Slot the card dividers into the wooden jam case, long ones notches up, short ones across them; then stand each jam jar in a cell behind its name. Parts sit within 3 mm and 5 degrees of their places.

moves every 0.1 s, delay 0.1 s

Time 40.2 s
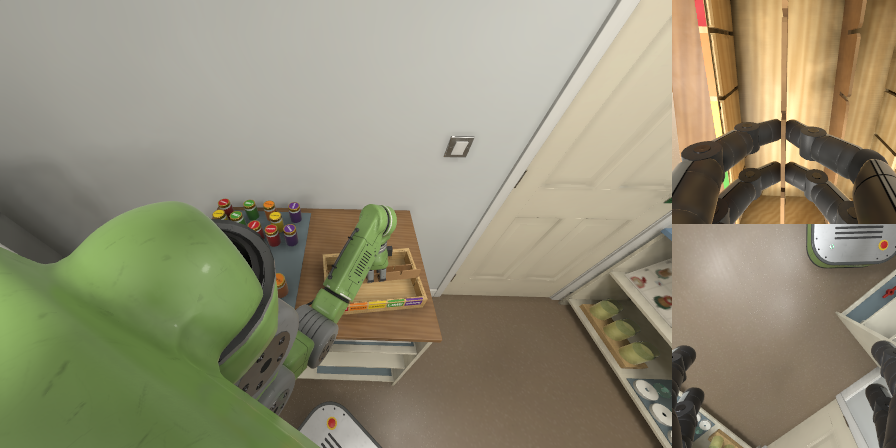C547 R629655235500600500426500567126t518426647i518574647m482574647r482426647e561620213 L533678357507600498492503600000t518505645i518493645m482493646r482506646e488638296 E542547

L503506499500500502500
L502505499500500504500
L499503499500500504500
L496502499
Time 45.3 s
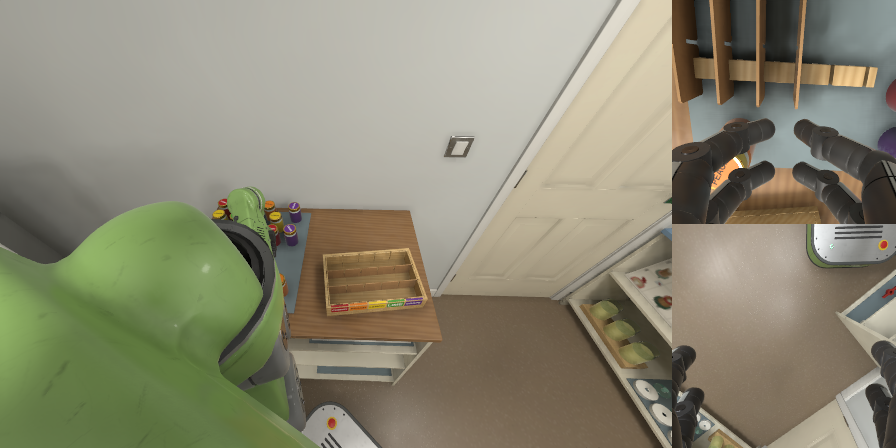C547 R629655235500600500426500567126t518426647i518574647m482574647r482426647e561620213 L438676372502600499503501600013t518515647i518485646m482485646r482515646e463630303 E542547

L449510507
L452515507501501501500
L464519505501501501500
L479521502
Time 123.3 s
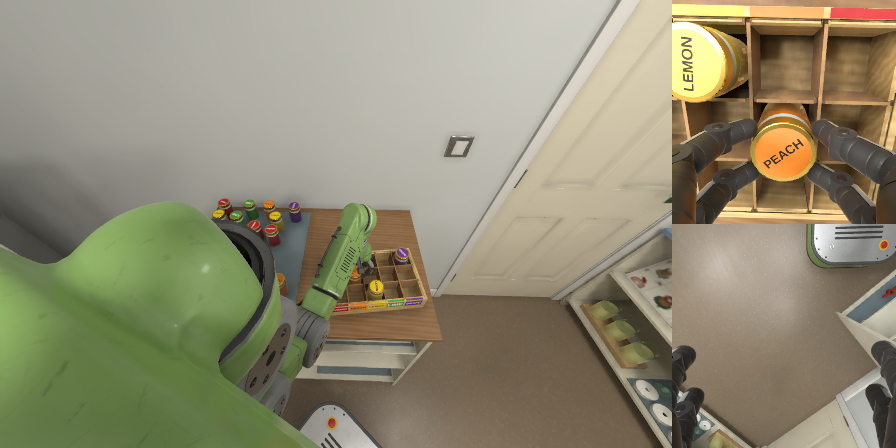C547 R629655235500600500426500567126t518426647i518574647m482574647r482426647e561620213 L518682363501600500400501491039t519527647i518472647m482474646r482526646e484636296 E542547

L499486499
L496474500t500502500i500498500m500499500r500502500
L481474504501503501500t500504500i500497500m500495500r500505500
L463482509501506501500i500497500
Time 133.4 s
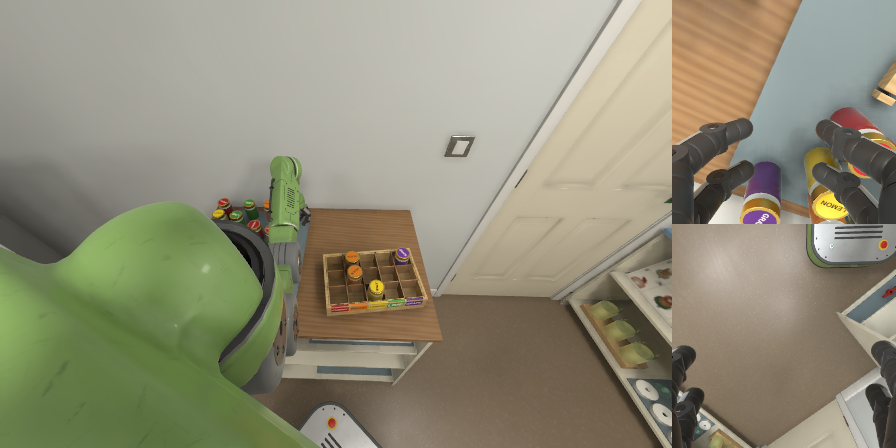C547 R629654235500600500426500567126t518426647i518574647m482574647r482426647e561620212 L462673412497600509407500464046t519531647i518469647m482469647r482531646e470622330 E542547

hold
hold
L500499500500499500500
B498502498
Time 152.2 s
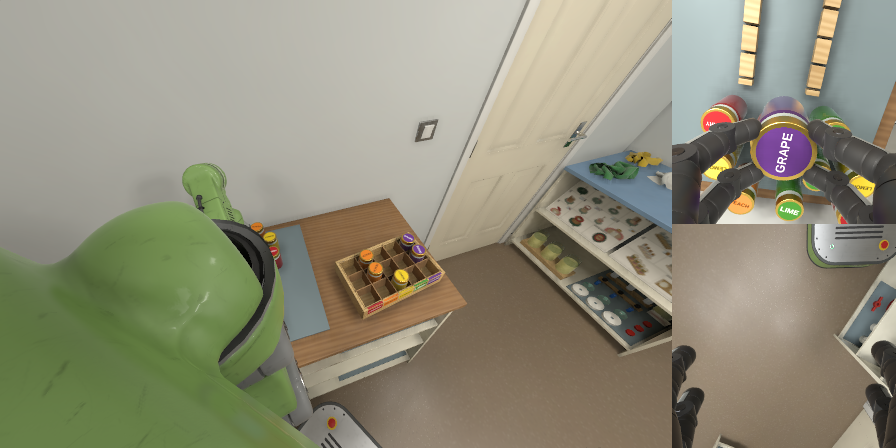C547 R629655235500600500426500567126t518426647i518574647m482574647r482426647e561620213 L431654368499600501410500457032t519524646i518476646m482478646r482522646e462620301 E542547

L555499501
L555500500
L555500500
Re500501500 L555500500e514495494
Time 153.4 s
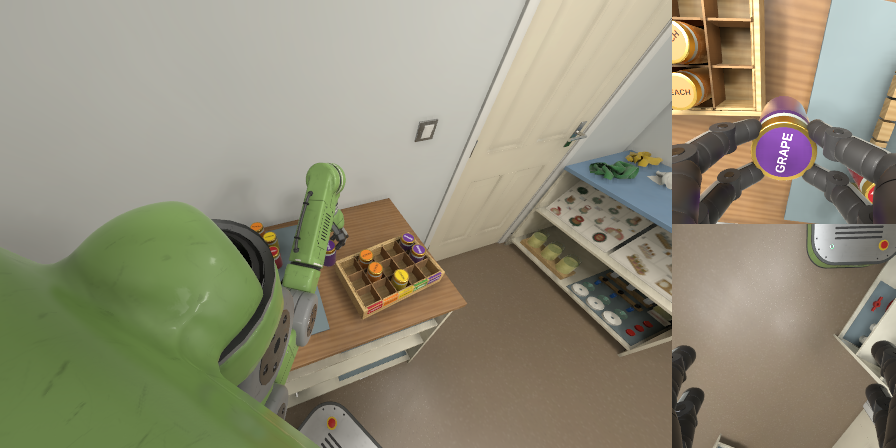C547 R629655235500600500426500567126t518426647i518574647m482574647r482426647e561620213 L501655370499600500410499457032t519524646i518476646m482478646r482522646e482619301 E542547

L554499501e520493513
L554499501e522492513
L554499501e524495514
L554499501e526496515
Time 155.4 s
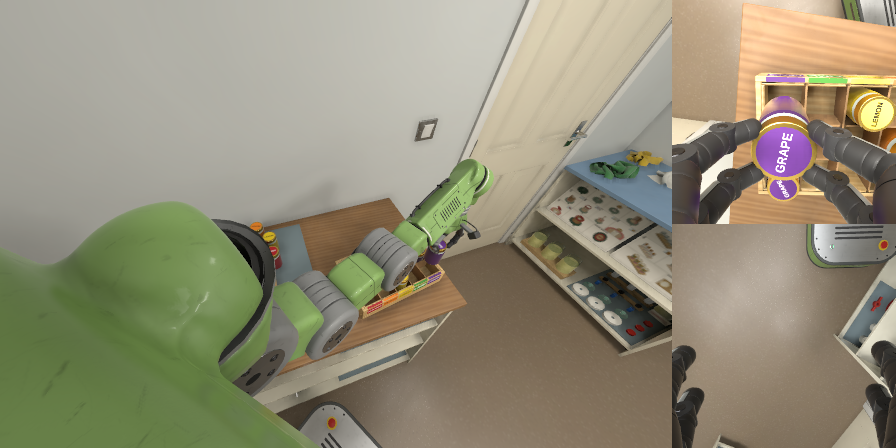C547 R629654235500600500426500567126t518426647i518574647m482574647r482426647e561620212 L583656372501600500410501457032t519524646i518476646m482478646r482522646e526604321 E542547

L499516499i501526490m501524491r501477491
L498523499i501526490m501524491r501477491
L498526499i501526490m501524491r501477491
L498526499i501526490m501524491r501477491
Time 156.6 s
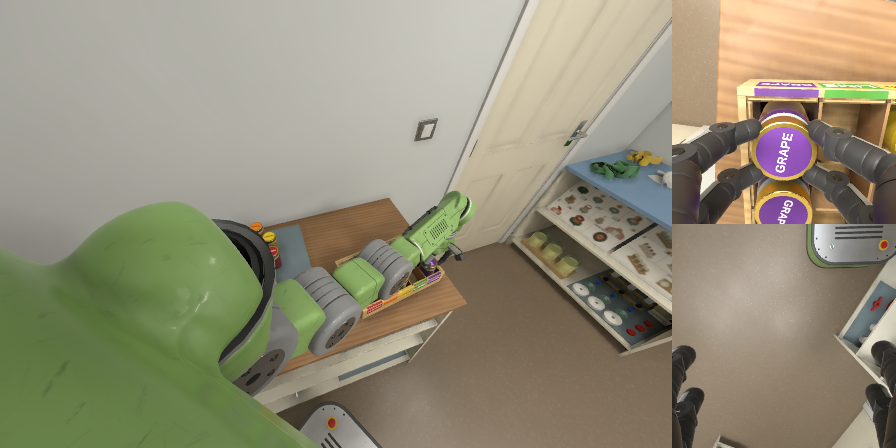C547 R629654235500600500426500567126t518426647i518574647m482574647r482426647e560620212 L583681372501600500410501457032t519524646i518476646m482478646r482522646e525613321 E542547

Lt500501500i500499500m500499500r500501500
Lt500501500r500501500
Lt500502500i500499500m500499500r500502500
Lt500502500i500499500m500499500r500502500
Li500498500m500498500
hold
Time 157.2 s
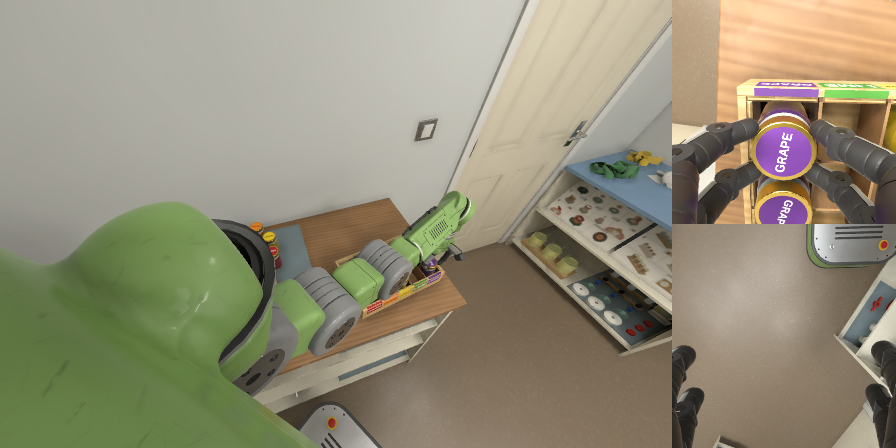C547 R629654235500600500426500567126t518426647i518574647m482574647r482426647e560620212 L583681372501600500410501457040t519527647i518472647m482474647r482526646e525613321 E542547

Li500499499m500499499
hold
Li500501500
hold
Lm500499501r500501500
L499496499
L499484499
L495473500t500502500i500498500m500498500r500503500
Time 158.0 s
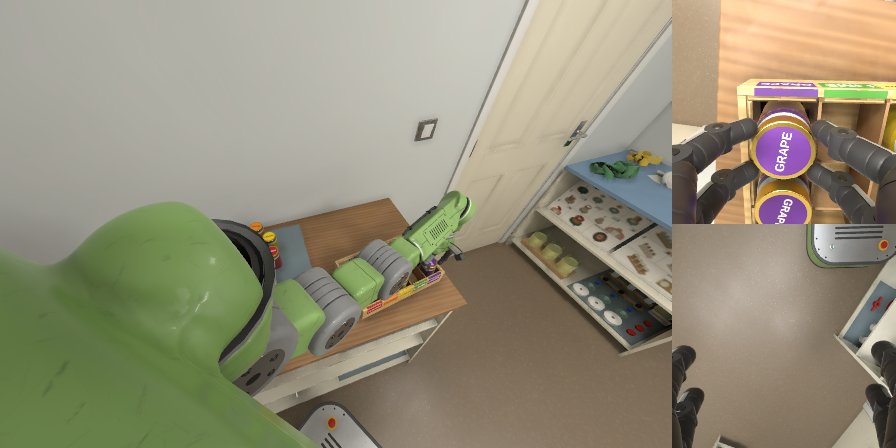C547 R629654235500600500426500567126t518426647i518574647m482574647r482426647e560620212 L583678372501600500410501457039t519528647i518472647m482472647r482526646e525612320 E542547

L476475504t500504500i500496500m500497500r500504500
L456485508m500497500r500504500
L445493510501500501500
L443497512
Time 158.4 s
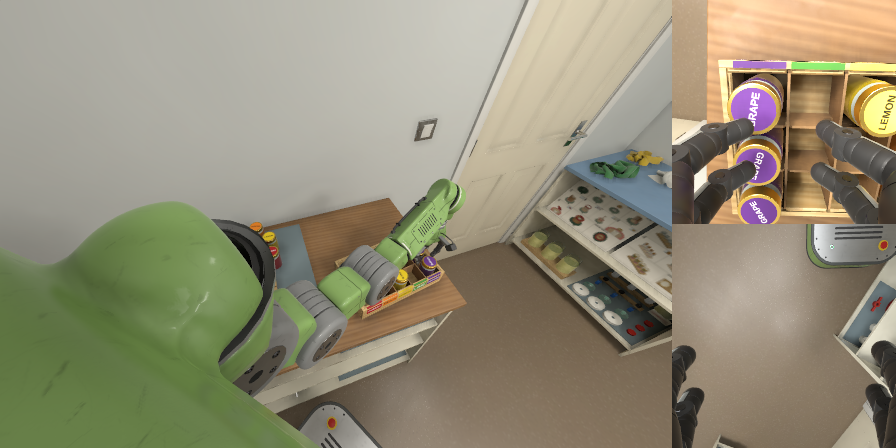C547 R629654235500600500426500567126t518426647i518574647m482574647r482426647e560620213 L569671375501600502410502457047t519531647i518469647m482470647r482531646e515618319 E542547

L443500512m500499500r500501500
L444501512
L445502511500500502500
L444502511
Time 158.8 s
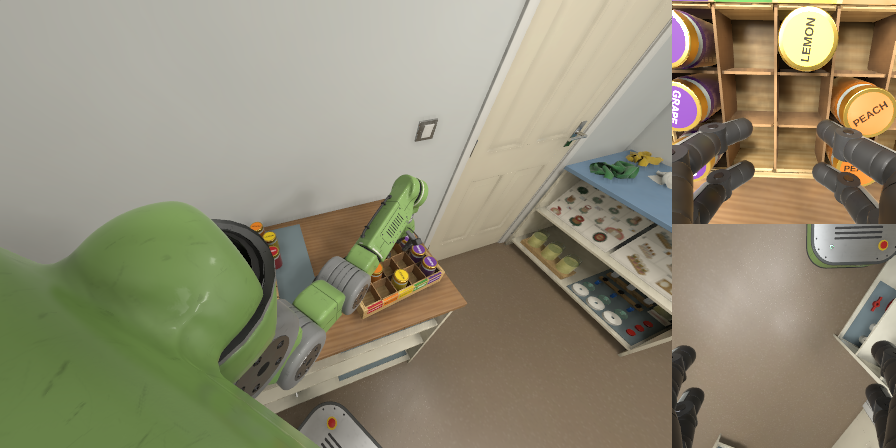C547 R629654235500600500426500567126t518426647i518574647m482574647r482426647e561620212 L546671380501600502410502457047t519531647i518469647m482469647r482531646e502623316 E542547

L444502511
L444501511501500501500
L443501511
L444502511
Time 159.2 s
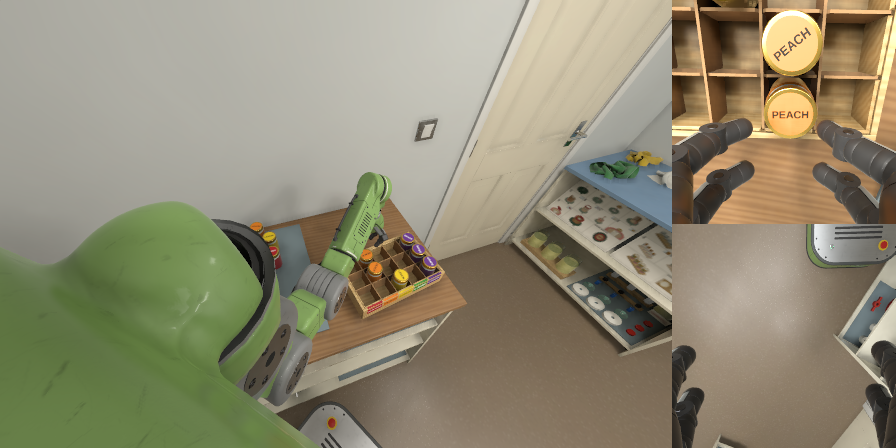C547 R629654235500600500426500567126t518426647i518574647m482574647r482426647e561620213 L522672385500600503410502457047t519531647i518469647m482469647r482531646e491626315 E542547

L445502511
L445501511501499502500
L445501511
L446501511501500501500
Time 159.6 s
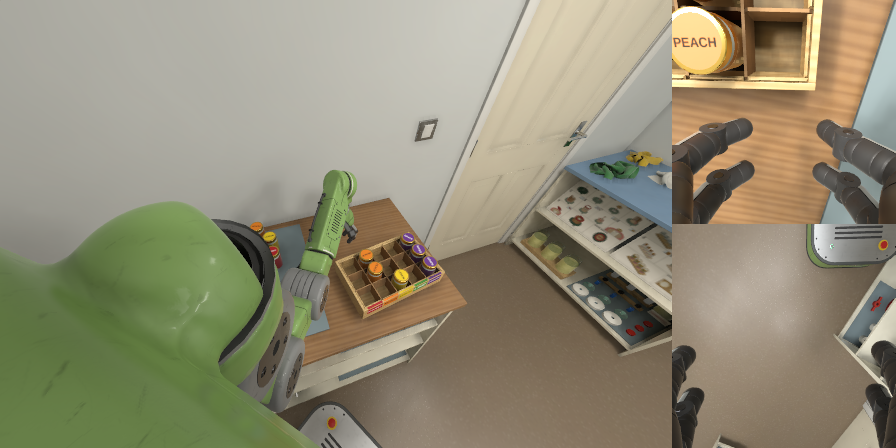C547 R629654235500600500426500567126t518426647i518574647m482574647r482426647e561620213 L498673390499600504410501456047t519531647i518469647m482469647r482531646e483627315 E542547

L445500511
L445500511501500501500
L446501511
L446501510501500502500
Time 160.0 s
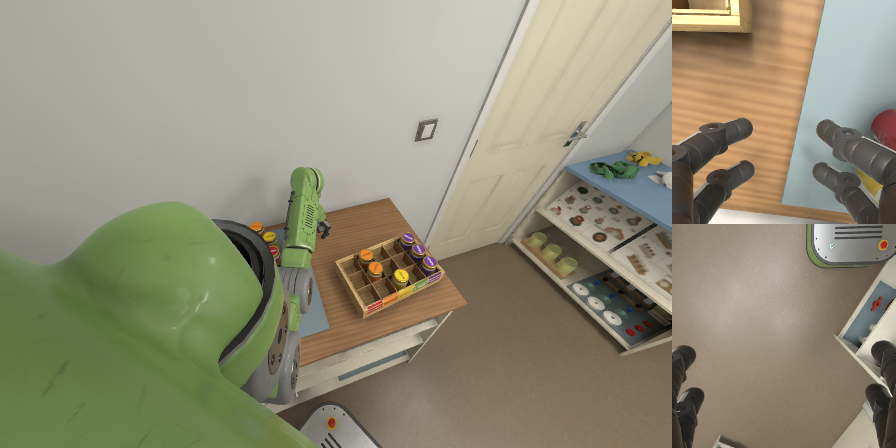C547 R629654235500600500426500567126t518426647i518574647m482574647r482426647e561620213 L475673396499600505410501457047t519531647i518469647m482469647r482531646e474627317 E542547

L445501510
L445500510501500501500
L446500511
L446500511501500501500
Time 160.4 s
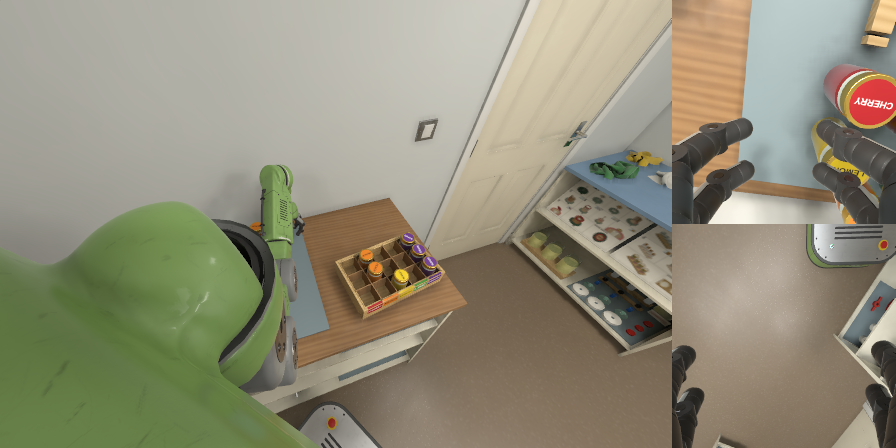C547 R629654235500600500426500567126t518426647i518574647m482574647r482426647e561620213 L452674400498600505410501457047t519531647i518469647m482469647r482531646e465624322 E542547

L446500510502500501500
L446500510
L445500510
L446500511501499502500
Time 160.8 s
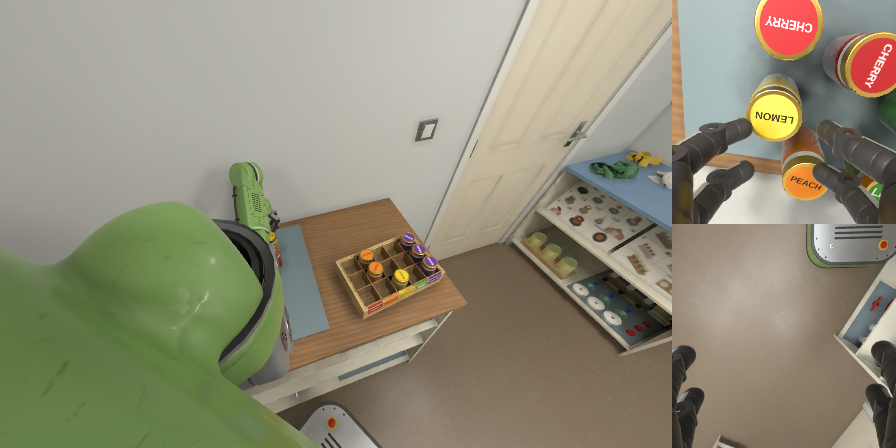C547 R629654235500600500426500567126t518426647i518574647m482574647r482426647e561620212 L428675405498600506410501457047t519531647i518469647m482469647r482531646e455620329 E542547

L446500511502499502500
L448499510502500501500
L455499508e475469515
L466499506e480472512
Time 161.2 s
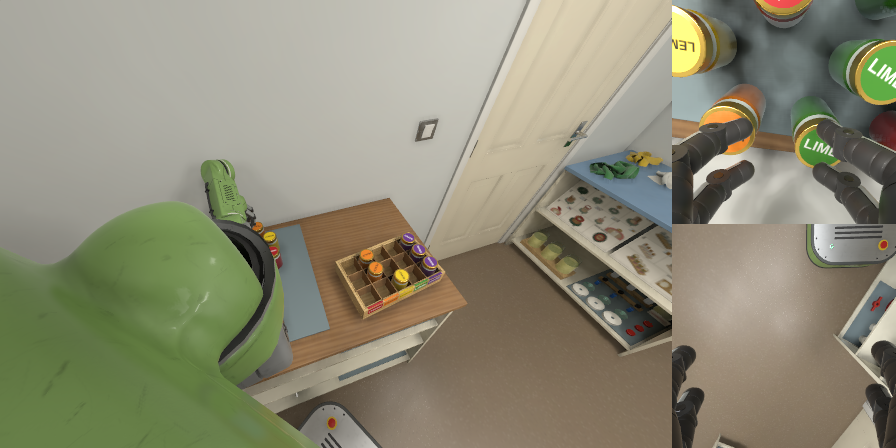C547 R630655235500600500426500567126t518426647i518574647m482574647r482426647e562620212 L407676410497600507410500457047t519531647i518469647m482469647r482531646e443610336 E542547

L482498503e490485506
L495499500501500501500e498498501
Le501501499
hold
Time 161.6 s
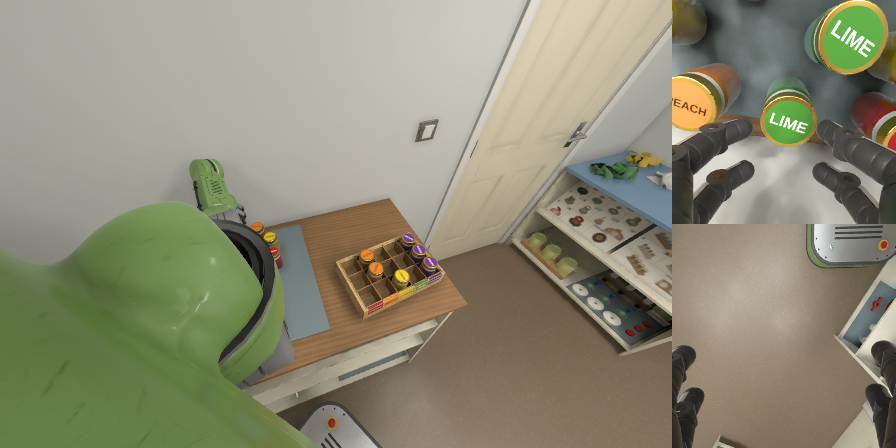C547 R630655235500600500426500567126t518426647i518574647m482574647r482426647e562620212 L402676411496600508410500457047t519531647i518469647m482469647r482531646e440606338 E542547

hold
hold
hold
L501499499
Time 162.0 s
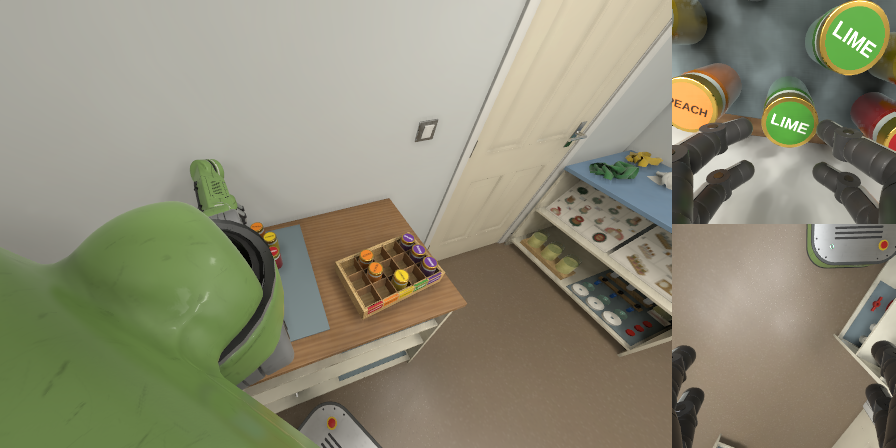C547 R630655235500600500426500567126t518426647i518574647m482574647r482426647e562620212 L402676411496600508410500457047t519531647i518469647m482469647r482531646e440606338 E542547

hold
hold
hold
L501501493
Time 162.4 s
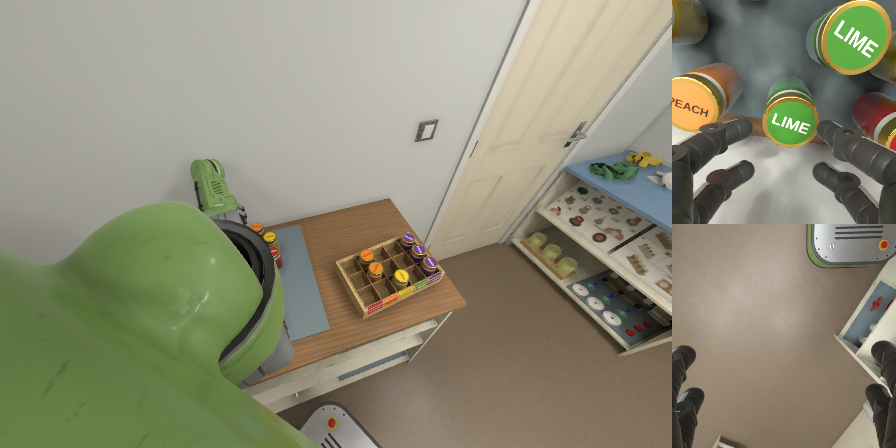C547 R630655235500600500426500567126t518426647i518574647m482574647r482426647e562620212 L402676411496600508410500457047t519531647i518469647m482469647r482531646e440606338 E542547

L501503488
L501508489
L501510495t500497500i500503500m500503500r500498500
L501512498t500495500i500505500m500505500r500495500
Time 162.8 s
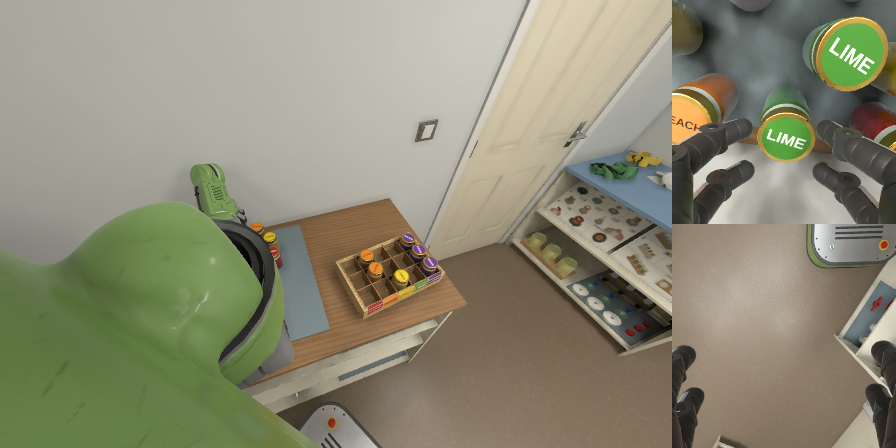C547 R630655235500600500426500567126t518426647i518574647m482574647r482426647e562620213 L403679408496600508410500457046t519531647i518469647m482469647r482531646e441610335 E542547

L500511499t500495500i500505500m500505500
L500507499t500495500i500505500m500505500r500495500
L500503499t499500500i500505500m500505500r500495500
Lt500501500i500505500m500505500r500495500
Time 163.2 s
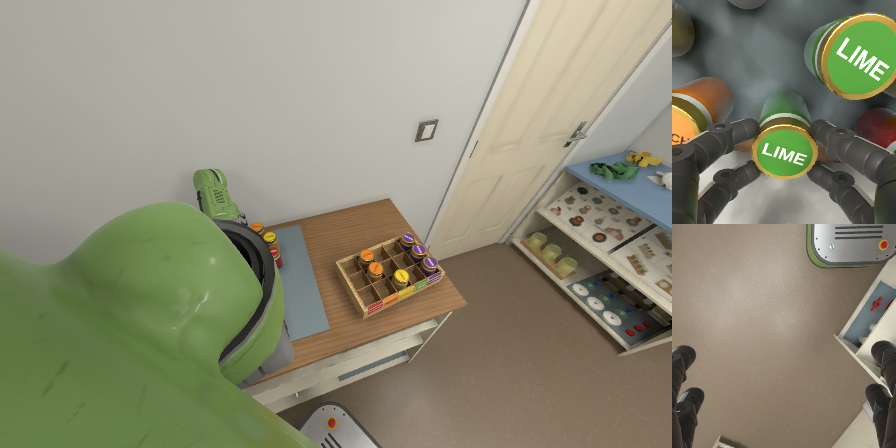C547 R630655235500600500426500567126t518426647i518574647m482574647r482426647e562620212 L403682408496600508410500457036t519527647i518475647m482475647r482526647e441611335 E542547

L501501498t500496499i500504499m500503499r500496499
Lt500488497i500512496m500511496r500487496
L500500499t500484495i500518493m500518493r500480493
L500499499t500483495i500521493m500520493r500479493
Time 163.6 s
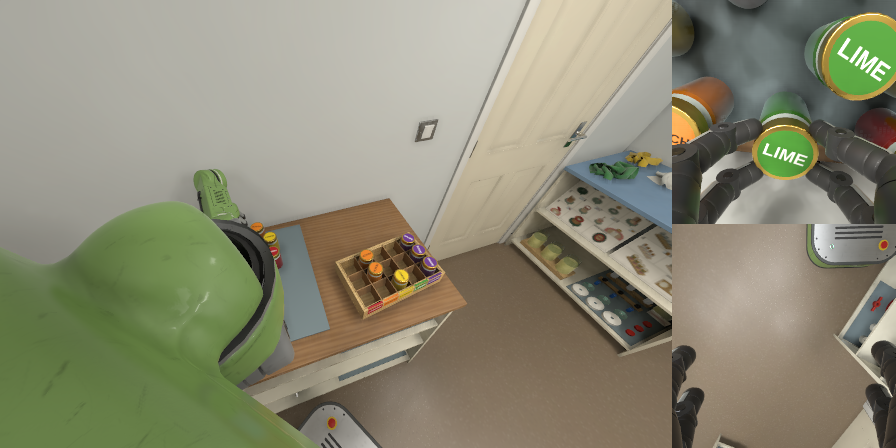C547 R630655235500600500426500567126t518426647i518574647m482574647r482426647e562620213 L403683408496600508410500457033t519525646i518476646m482477646r482524646e441611336 E542547

L500495499t500486496i500518494m500517495r500482494
L500483498t499488496i500517495m500515495r500484495
L500468499t499487496i500518494m500517495r500483495
L501454498t499485495i500521492m500519493r500480493
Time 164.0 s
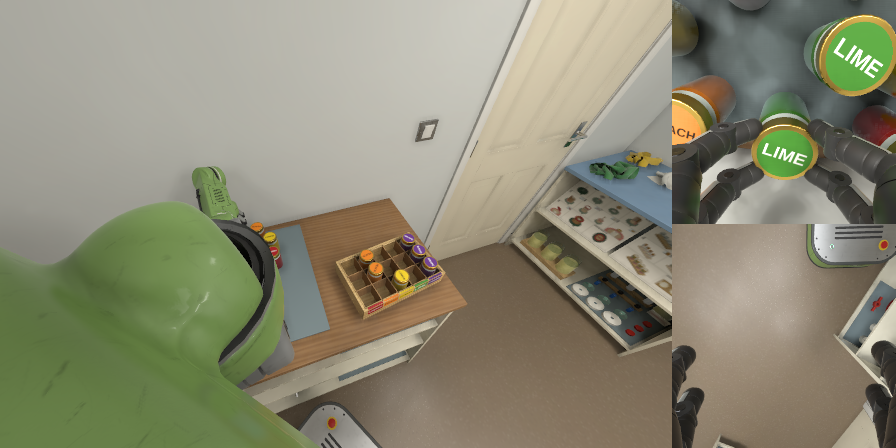C547 R630655235500600500426500567126t518426647i518574647m482574647r482426647e562620212 L403677408496600508410500457032t519524646i518476646m482477646r482524646e442610334 E542547

L503446498t500483494i500523491m500522492r500478492
L513447497i500525490m500523491r500477491
L526455496
L540472495t499483494
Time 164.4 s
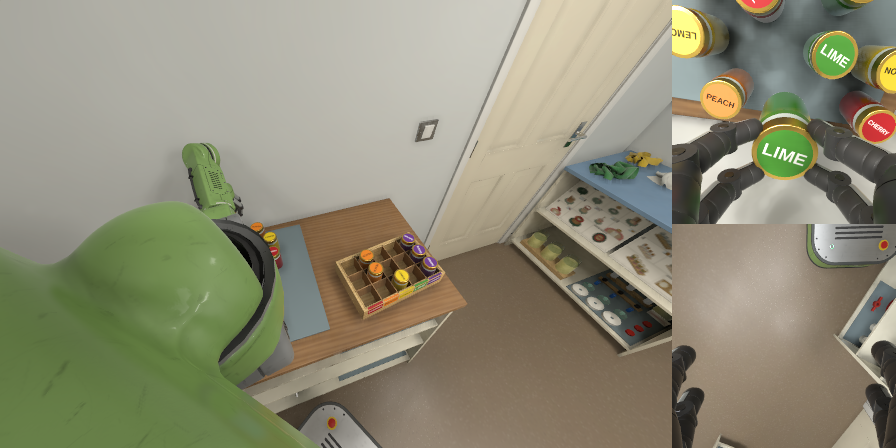C547 R630655235500600500426500567126t518426647i518574647m482574647r482426647e562620212 L408656407496600509410500457032t519524646i518477646m482478646r482524646e445605333 E542547

L550487495
L556496494
L556498493
L556500493
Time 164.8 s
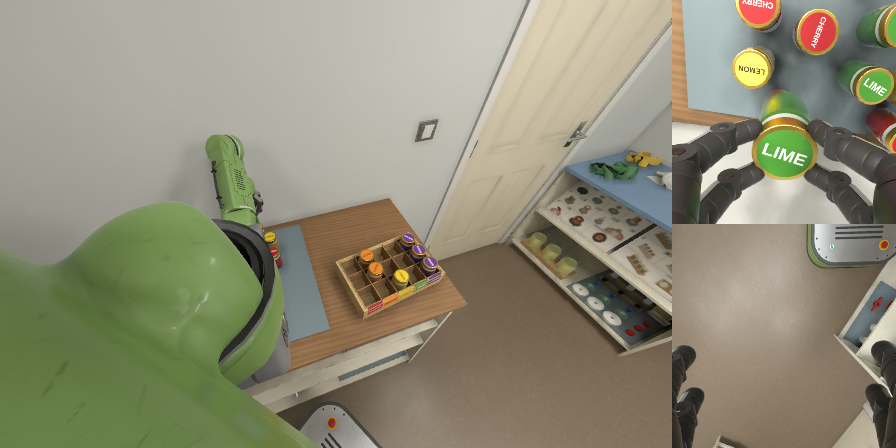C547 R629655235500600500426500567126t518426647i518574647m482574647r482426647e561620212 L430653405496600509410500456032t519524646i518477646m482478646r482524646e456610329 E542547

L555500493
L555500493
L556500493
L556500493
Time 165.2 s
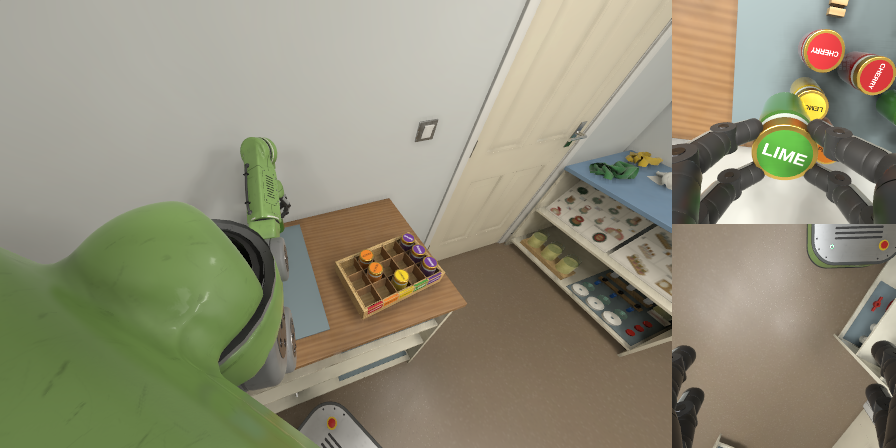C547 R629655235500600500426500567126t518426647i518574647m482574647r482426647e561620212 L454654403496600508410500456032t519524646i518477646m482478646r482524646e467614325 E542547

L555499493
L555500493
L555499493
L555500493
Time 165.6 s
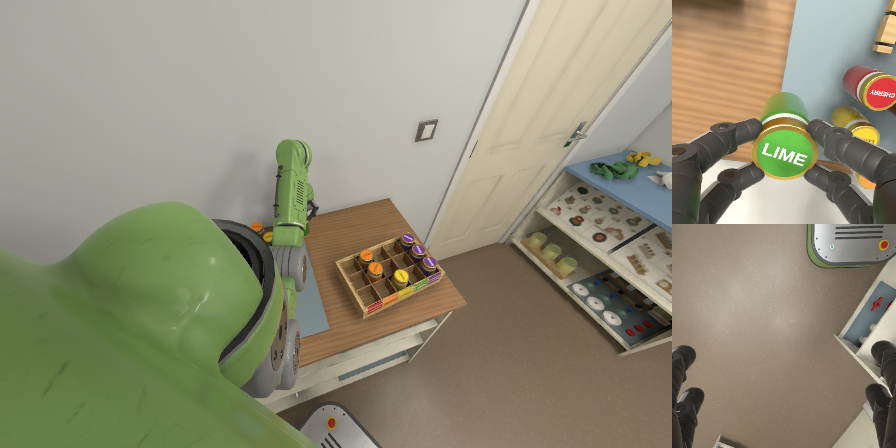C547 R629655235500600500426500567126t518426647i518574647m482574647r482426647e561620212 L477655401496600508410500456032t519524646i518477646m482478646r482524646e476616322 E542547

L555500493
L554499493
L554499493
L554500493
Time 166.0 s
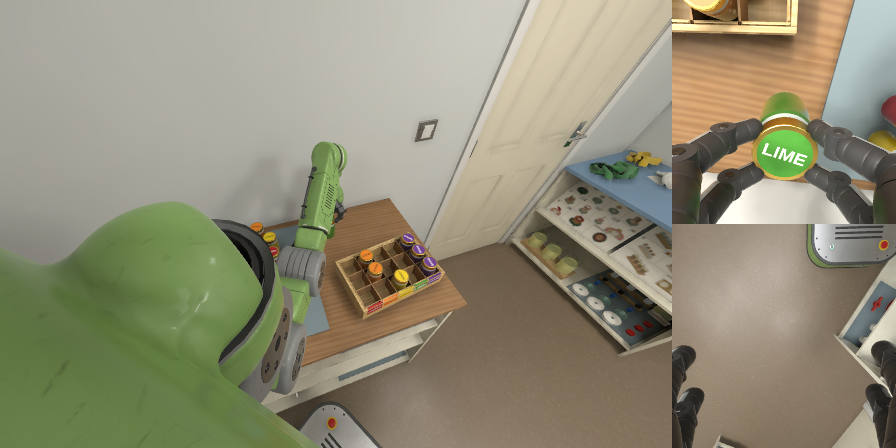C547 R629655235500600500426500567126t518426647i518574647m482574647r482426647e561620212 L501655399496600508410500457032t519524646i518477646m482478646r482524646e486617322 E542547

L554500493
L554500493
L554499494
L554499494
